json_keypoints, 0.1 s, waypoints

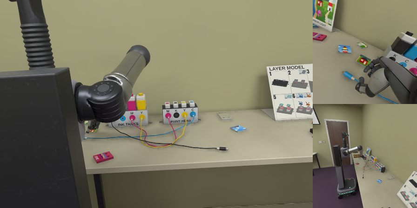R 488 39 41, 4 46 -89, 100 -7 1, 9, tips 15 24 91, 15 54 92, 5 37 63, -8 34 55. Base. Camera -614 -314 490, 96 1 -29, 0 -100 -6
{"arm": {"points": [483.1, -16.6, 147.4, 473.4, 39.6, 40.8, 502.0, 37.5, 41.0], "thumb": [14.7, 24.2, 90.5], "index": [14.8, 54.4, 91.7], "middle": [5.4, 36.6, 62.6], "ring": [-8.4, 33.9, 55.4]}, "base": [0.0, 0.0, 0.000]}

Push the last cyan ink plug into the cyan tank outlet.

{"arm": {"points": [483.9, 1.2, 125.1, 473.2, 57.5, 18.6, 502.8, 55.2, 18.5], "thumb": [14.8, 24.3, 90.5], "index": [14.9, 54.7, 91.3], "middle": [5.4, 36.7, 62.7], "ring": [-8.4, 33.9, 54.9]}, "base": [-0.1, -0.1, 0.000]}
